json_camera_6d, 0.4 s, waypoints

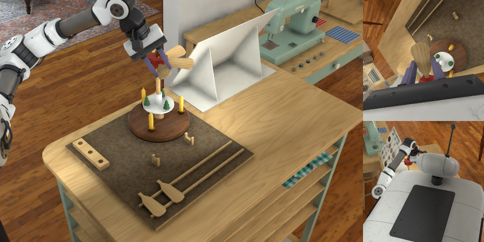R -58 -152 1235, 46 70 55, -85 52 5, 34. Base. Camera 947, 2 -77 -64
{"arm": {"position": [-0.058, -0.152, 1.235], "rotation": [0.251, 0.486, -0.837, -0.852, 0.521, 0.047], "gripper": 0.034}, "base": [0.000, 0.000, 0.000]}

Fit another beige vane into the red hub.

{"arm": {"position": [-0.059, -0.155, 1.243], "rotation": [0.252, 0.486, -0.837, -0.852, 0.521, 0.046], "gripper": 0.000}, "base": [0.000, 0.000, 0.000]}
